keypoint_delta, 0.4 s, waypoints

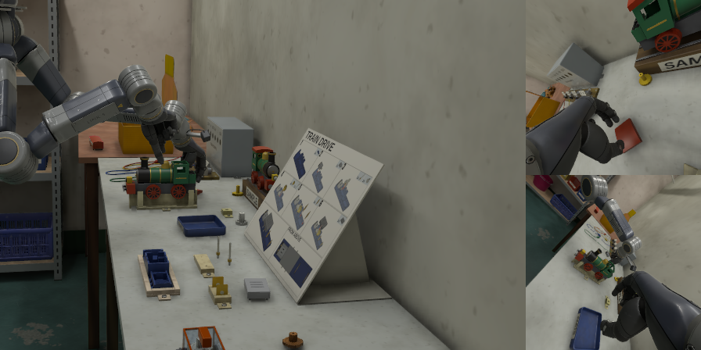R -232 314 1583, 25 94 21, -7 -20 98, 32, tips 14 14 124, 15 79 125, 6 43 74, -10 40 66, -21 39 60. L -196 467 1975, -11 99 7, -49 1 -87, 32, tips 15 -24 124, 24 -70 126, 6 -70 125, -10 -40 66, -21 -39 59. Base. Camera 517, 1 22 98, 100 -5 0

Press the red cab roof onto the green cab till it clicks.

R500500500500501496500499505t500500500i500500500m500500500r500500500l500500500 L501508499486500476513500522t500515500i500485500m500485500r500500500l500500499 B500500500
